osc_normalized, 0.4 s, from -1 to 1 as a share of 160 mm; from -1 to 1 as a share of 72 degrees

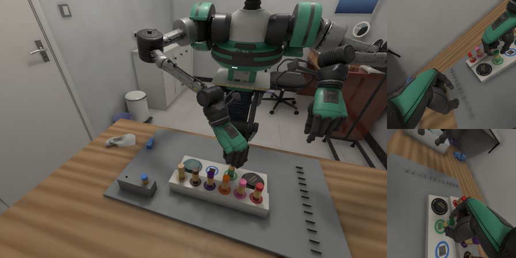R 515 43 878, 1 0 -100, 53 85 0, 10, tips 15 29 124, 15 65 125, 7 44 74, -10 40 66, -21 39 59. L 426 243 971, -1 -1 -100, -100 -1 1, 15, tips 15 -26 125, 16 -68 126, 6 -43 74, -10 -40 66, -21 -39 60. Base. Camera 928 51 1292, -77 -26 -59, -32 95 0

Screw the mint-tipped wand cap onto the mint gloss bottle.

[0.001, 0.005, -0.001, 0.000, 0.000, 0.009, 0.87, 0.001, -0.003, 0.001, 0.003, -0.014, 0.002, 0.000, 0.000, 0.000, 0.000, 0.000, 0.000, 0.000, 0.000, 0.000, 0.000, 0.000, 0.000, 0.000, 0.000, 0.000, 0.69, 0.000, 0.000, 0.000, 0.000, 0.000, 0.000, 0.000, 0.000, 0.000, 0.000, 0.000, 0.000, 0.000, 0.000, 0.000, 0.000, 0.000, 0.000]
